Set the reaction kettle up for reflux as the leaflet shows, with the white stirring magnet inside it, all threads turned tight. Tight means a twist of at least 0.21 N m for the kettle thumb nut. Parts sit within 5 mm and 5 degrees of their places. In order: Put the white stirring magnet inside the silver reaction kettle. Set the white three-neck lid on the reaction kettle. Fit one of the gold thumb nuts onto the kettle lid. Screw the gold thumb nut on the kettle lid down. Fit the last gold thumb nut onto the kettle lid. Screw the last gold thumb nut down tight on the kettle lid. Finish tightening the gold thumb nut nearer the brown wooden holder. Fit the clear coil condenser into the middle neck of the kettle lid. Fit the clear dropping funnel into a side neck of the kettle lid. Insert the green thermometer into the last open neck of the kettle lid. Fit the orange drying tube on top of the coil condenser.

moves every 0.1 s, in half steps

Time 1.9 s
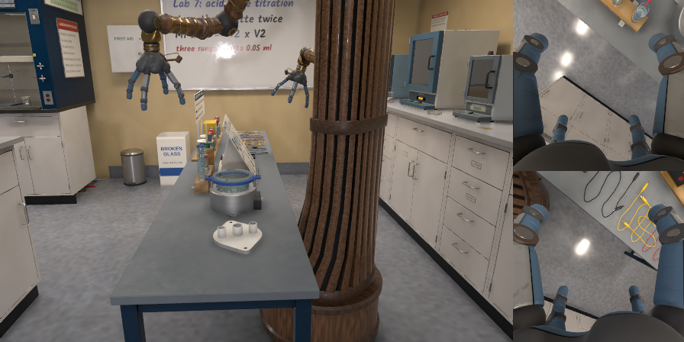C516 R552550816466594499508504600195t500390679i609500679m500609679r391500679e601492715 L400529618493598520599510486195t500610679i610500679m500390679r390500679e468454685

R501498499 L501498499
B499500503
B495500511
L503500497 B489500521
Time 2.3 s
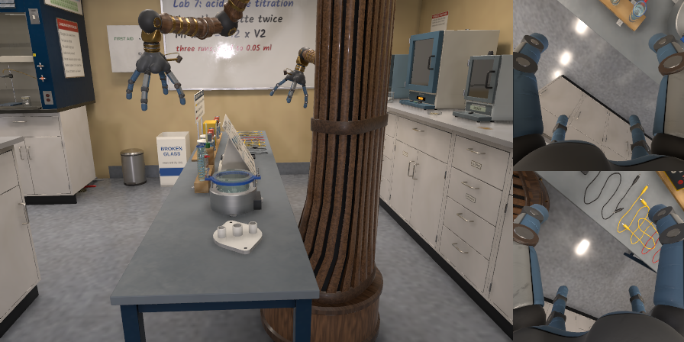C516 R549550815466594498506504600195t500390679i609500679m500609679r391500679e601492715 L401529613493598520599509488195t500610679i610500679m500390679r390500679e468454683

B483499531
R504496493 B478499541
B474499550
B470499558
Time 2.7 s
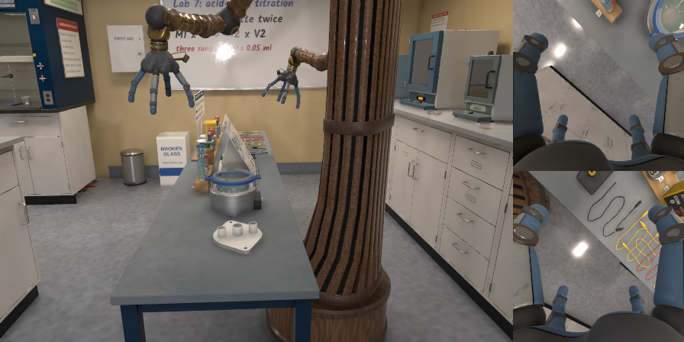C516 R537550805466594495495504600195t500390679i609500679m500609679r391500679e600492711 L413529588491598519600509500195t500610679i610500679m500390679r390500679e472454664

B467498565
B464497571
B462497574
B461497577
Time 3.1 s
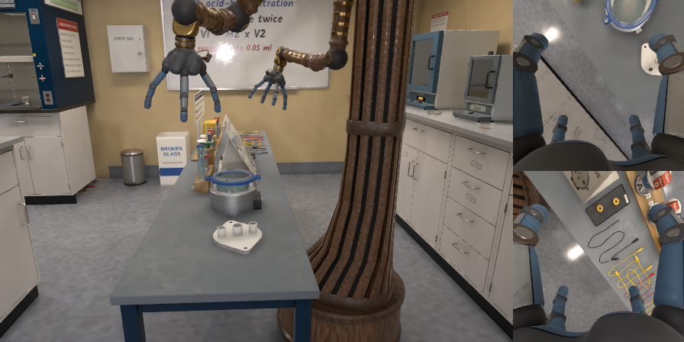C516 R514550780469594487471504596195t500390679i609500679m500609679r391500679e598492706 L446529540487598516597509524195t500610679i610500679m500390679r390500679e483454632

B460497578
B460497578
B461497577
B462497574
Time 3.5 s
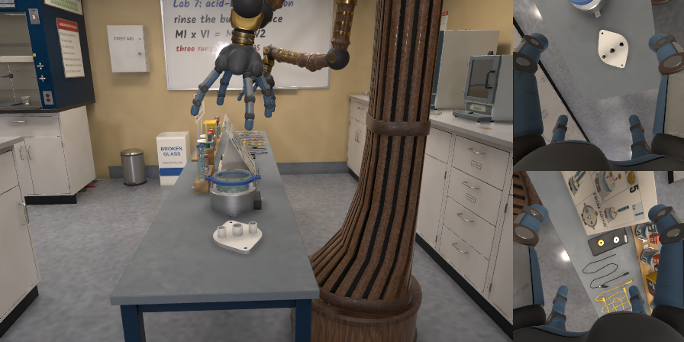C516 R499550751473594480449504586195t500390679i609500679m500609679r391500679e598492699 L490529501483598513588509546195t500610679i610500679m500390679r390500679e503454599

B465497569
B468498562
B472498556
B476499548
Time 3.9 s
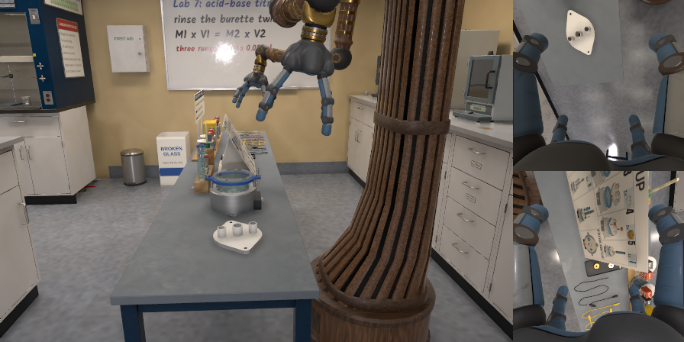C516 R492550726477594475434504575195t500390679i609500679m500609679r391500679e598492693 L529529480481598510578509561195t500610679i610500679m500390679r390500679e526454577

B481499538
B485500528
B491500518
B496500508
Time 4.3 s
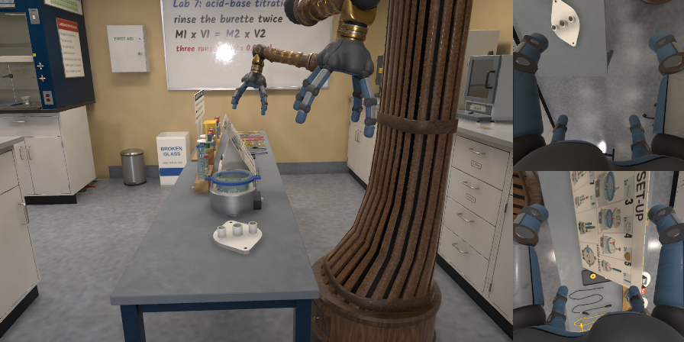C516 R491550716479594474429504570195t500390679i609500679m500609679r391500679e599492690 L546529473480598508574510567195t500610679i610500679m500390679r390500679e537454568

hold
hold
hold
hold
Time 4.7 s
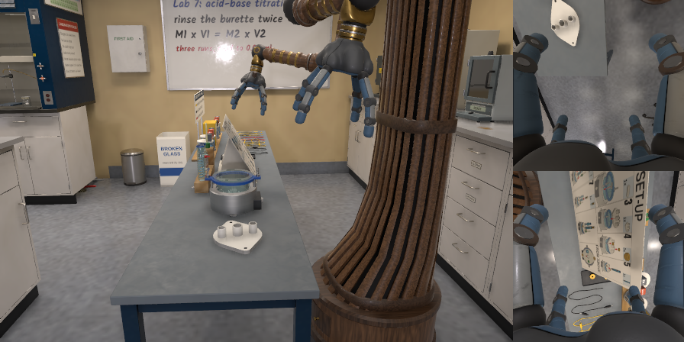C516 R490550716479594473429504570195t500390679i609500679m500609679r391500679e599492690 L545529473480598508574509567195t500610679i610500679m500390679r390500679e538454568

hold
hold
hold
hold
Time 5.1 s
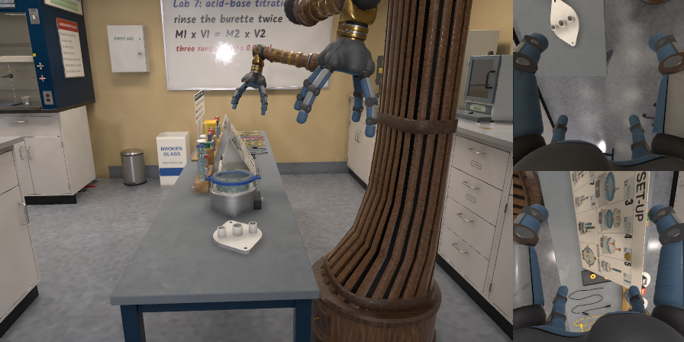C516 R491550716479594473429504570195t500390679i609500679m500609679r391500679e600492690 L546529473480598508574509567195t500610679i610500679m500390679r390500679e538454568

hold
Ri502500499r498500499
Ri511500496r489500496
Ri517500492r483500492
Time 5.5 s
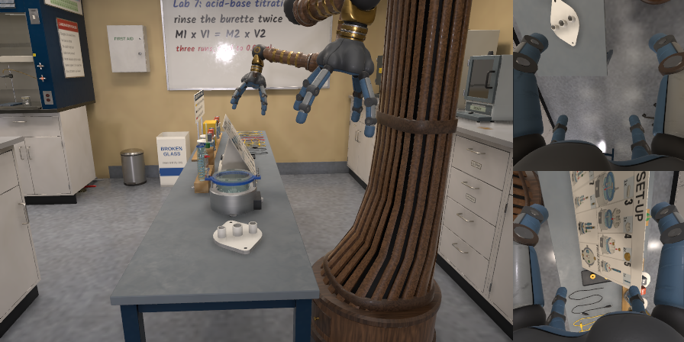C516 R490550716479594473429504570195t500390679i616500677m500609679r384500677e599492690 L546529473480598508574509567195t500610679i610500679m500390679r390500679e538454568

Ri523500487r477500487
Ri525500484r475500484
Ri519500487r481500487
Ri511500491r489500491
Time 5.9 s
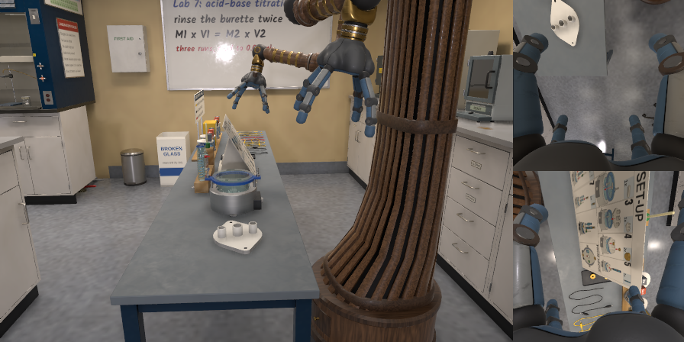C516 R491550716479594473429504570195t500390679i643500660m500609679r357500660e600492690 L546529473480598508574509567195t500610679i610500679m500390679r390500679e538454568

hold
Ri502500498r498500498
R503498509501496501500t500505500m500495500 Lt500495500i495500500m500505500r505500500
R505494525504486499500t500510500m500490500 Lt500489500i489500500m500511500r511500500
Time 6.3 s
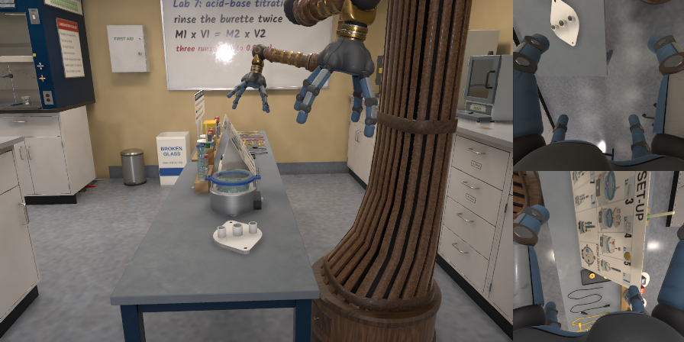C516 R491550718479594474427503568193t500394679i646500657m500606679r354500657e599492690 L546529473480598508574509567193t500606679i606500679m500394679r394500679e538454568

R505492542507478499500t500512500m500489500 Lt500489500i488500500m500512500r512500500
R504490552510472499500t500509500m500489500 Lt500491500i489500500m500511500r511500500
R505490559511468497500t500507500m500489500 Lt500494500i489500500m500511500r511500500
R505490562511466497500t500505500m500489500 Lt500495500i489500500m500511500r511500500
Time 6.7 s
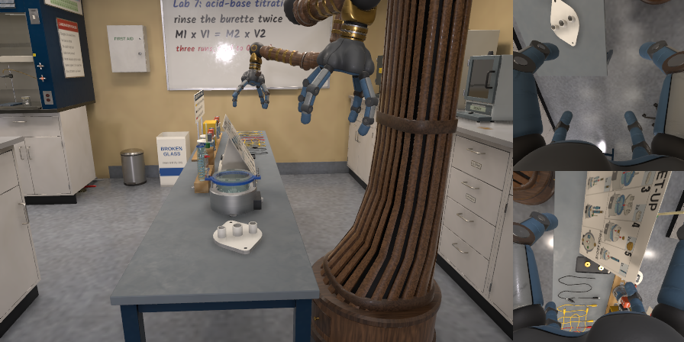C516 R492548730486596477413500550165t500406679i646500657m500591679r354500657e593491694 L546529473480598508574509567165t500594679i591500679m500409679r409500679e538454568

R505490559513466499500t500505500m500489500 Lt500494500i489500500m500511500r511500500
R505492559513466499500t500506500m500489500 Lt500493500i489500500m500511500r511500500
R507494561513468499500t500507500m500489500 Lt500492500i489500500m500511500r511500500
R507496561513468499500t500508500m500489500 Lt500492500i489500500m500511500r511500500
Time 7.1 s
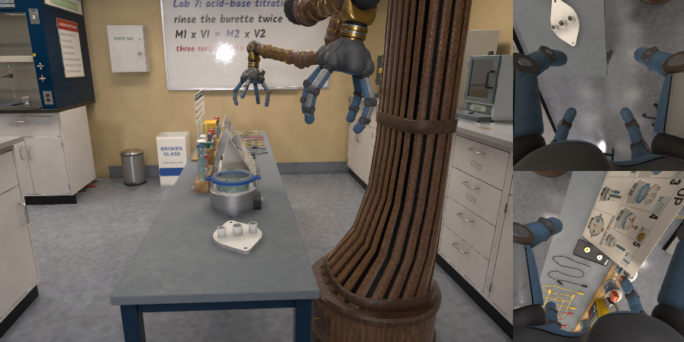C516 R493547743492598483403497525144t500414679i646500657m500578679r354500657e586489698 L546529473480598508574509567143t500585679i577500679m500423679r423500679e538454568

R507496558511468497500t500508500m500489500 Lt500491500i488500500m500512500r512500500
R507500558511466497500t500508500m500489500 Lt500491500i488500500m500512500r512500500
R505502559513466499500t500508500m500488500 Lt500491500i488500500m500512500r512500500
R507504558513468499500t500508500m500488500 Lt500491500i488500500m500512500r512500500
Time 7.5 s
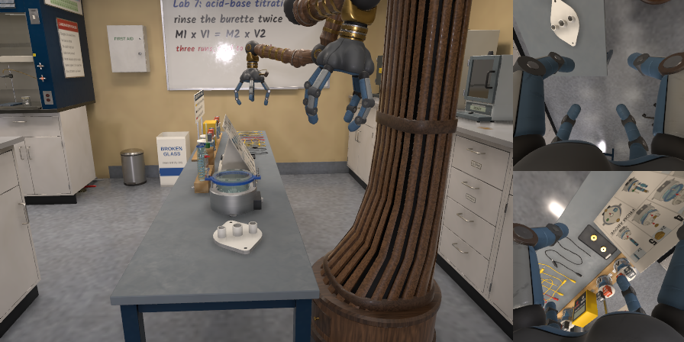C516 R494548757497599489400497499119t500425679i646500657m500564679r354500657e581488703 L546529473480598508574509567117t500573679i563500679m500437679r437500679e538454568

R507502558513468499500t500508500m500488500 Lt500490500i488500500m500512500r512500500
R507504558513468499500t500510500m500487500 Lt500488500i488500500m500512500r512500500
R505504554513470499500t500512499m500487499 Lt500488500i487500500m500513500r513500500
R505504545510474499500t500512500m500487494 Lt500488500i487500500m500513500r513500500
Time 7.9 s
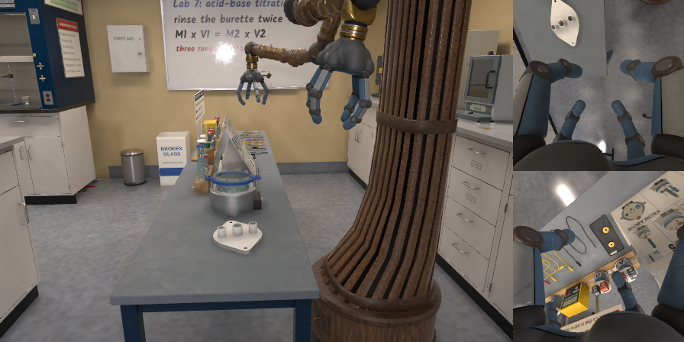C516 R495549769500600497403499475091t500438679i646500657m500548679r354500657e578486707 L546529473480598508574509567087t500559679i548500679m500452679r452500679e538454568

R505504531508482500500t500512500m500487489 Lt500487500i487500500m500513500r513500500
R504500513t500512500m500489487 Lt500487500i489500500m500511500r511500500
Rt500513497m500488490 Lt500487500i494500500m500506500r506500500
Rt500512492m500489494 Lt500487499i496500499m500504499r504500499
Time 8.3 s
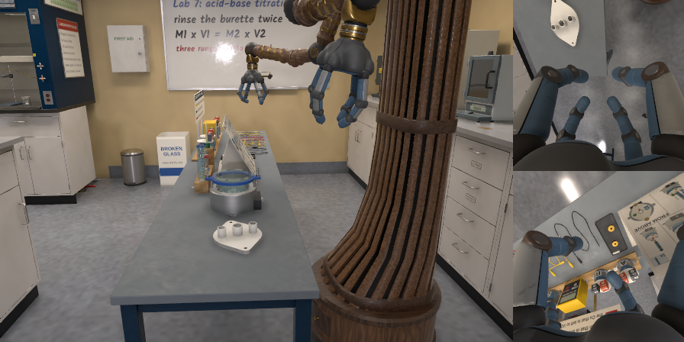C516 R495550772500600500405500469058t500454677i646500657m500532664r354500657e578486708 L546529473480598508574509567059t500542679i536500679m500464679r464500679e538454568

R501496499t500510490m500490498 Lt500497499i494500498m500506498r506500498
R501498499500500500500t500511488m500490499 Lt500498500i499500500m500501500r501500500
Rt500512492m500494500 Li499500500m500501500r501500500
R503498500t500509495m500494499 L504498499t500495499i496500499m500504499r504500499
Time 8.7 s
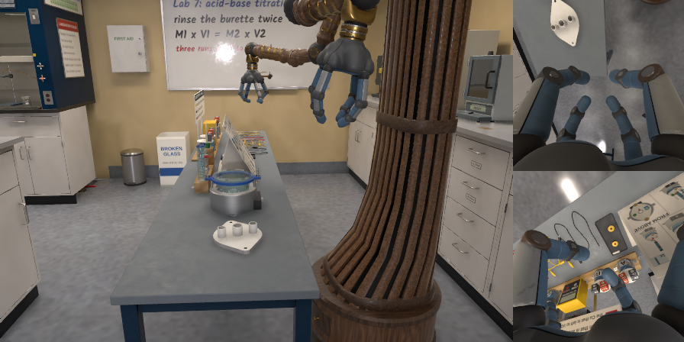C516 R495550772500600500405500469033t500470664i646500657m500522663r354500657e577486708 L546529473480598508574509567052t500538679i534500679m500466679r466500679e538454568

Rt500506498m500495499 Lt500496500i501500500m500499500r499500500
Rt500504500m500496500 L504500499t500498499i498500499m500502499r502500499
Rt500504500m500498500 Lt500500501i503500501m500497501r497500501
Rt500506500
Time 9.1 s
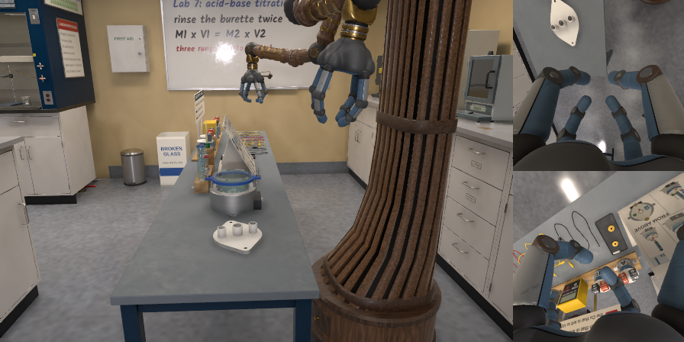C516 R495549772500600500405500469023t500475663i646500657m500518663r354500657e577486708 L546529473480598508574509567049t500535679i533500678m500467678r467500678e538454568

Rt500506500
Rt500505500
R501502499t500501499i499500501m500497499r501500501 L503502500
R501508499t500502500i500500501m500499500r500500501e496508504 L503510500e499510501
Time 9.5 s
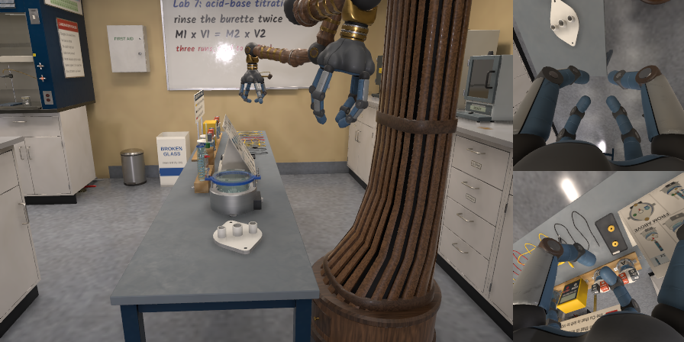C516 R495550772500600500405500469016t500481663i646500658m500517662r354500658e577486708 L546530473480598508574509567050t500535679i534500679m500466679r466500679e538454568

R503518500m500501500e496520504 L503520500e499520501
R503526500e497530503 L503528500e497528500
R501532499m500501500e496536501 L501534499e499536499
R501540499i502500498r498500498e496540501 L503542497e500542500
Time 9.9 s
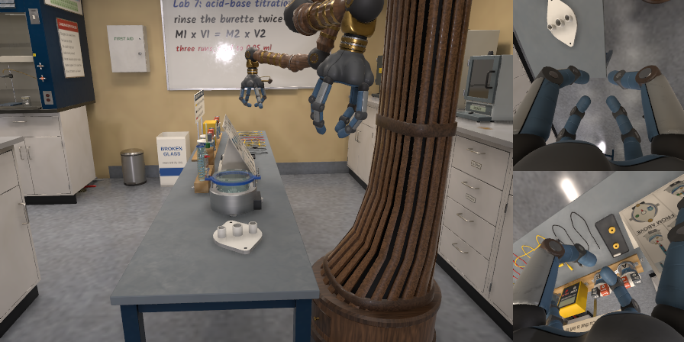C516 R495556773500600500405500469016t500482663i644500659m500518663r356500659e577492708 L546536473480598508574509567050t500535679i534500679m500466679r466500679e538460568

R501548499e496540501 L504548499e503544500
R503548500e496538501 L503550500e501542501
R504542499e496538501 L501544499e501540501
R503538497e497538503 L501538499e500538500
